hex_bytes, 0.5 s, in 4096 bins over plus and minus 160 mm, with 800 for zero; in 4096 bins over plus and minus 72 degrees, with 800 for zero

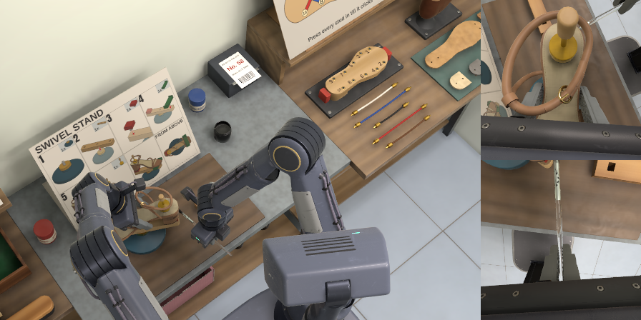R -4 1674 678, 1 100 0, 63 -1 78, 5. L -181 1664 734, 49 87 11, 22 0 -98, 51. Base. Camera 2590, 4 88 48, 100 -4 0

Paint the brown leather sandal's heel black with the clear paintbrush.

7407187F080280377BFFF7FE8067FC800800800B45800800800
